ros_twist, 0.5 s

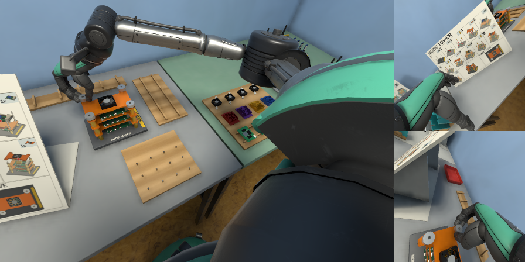R 578 -142 116, 2 1 -100, 82 57 2, 11, tips 11 34 123, 23 58 124, 6 63 125, -10 43 56, -22 42 51. L 383 371 213, 0 0 -100, -88 48 0, 96, tips 15 12 123, 21 -106 124, 4 -106 125, -13 -107 122, -28 -104 102. Base. Head -46 46. Camera 112 -58 483, 38 -50 -78, -71 -70 9

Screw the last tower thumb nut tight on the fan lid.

right_twist: {linear: {x: 0.002, y: 0.003, z: 0.001}, angular: {x: 0.01, y: 0.00, z: -0.63}}
right_gripper: {position: 0.001}
right_thumb: {thumb_x: 0.002, thumb_y: -0.003, thumb_z: 0.001}
right_index: {index_x: 0.000, index_y: 0.000, index_z: 0.000}
right_middle: {middle_x: 0.001, middle_y: 0.003, middle_z: 0.001}
right_ring: {ring_x: 0.000, ring_y: 0.000, ring_z: 0.000}
right_little: {little_x: 0.000, little_y: 0.000, little_z: 0.000}
left_twist: {linear: {x: 0.000, y: 0.000, z: 0.000}, angular: {x: 0.00, y: 0.00, z: 0.00}}
left_gripper: {position: 0.096}
left_thumb: {thumb_x: 0.000, thumb_y: 0.000, thumb_z: 0.000}
left_index: {index_x: 0.000, index_y: 0.000, index_z: 0.000}
left_middle: {middle_x: 0.000, middle_y: 0.000, middle_z: 0.000}
left_ring: {ring_x: 0.000, ring_y: 0.000, ring_z: 0.000}
left_little: {little_x: 0.000, little_y: 0.000, little_z: 0.000}
cmd_vel: {linear: {x: 0.000, y: 0.000}, angular: {z: 0.000}}
head: {pan: 0.00, tilt: 0.00}
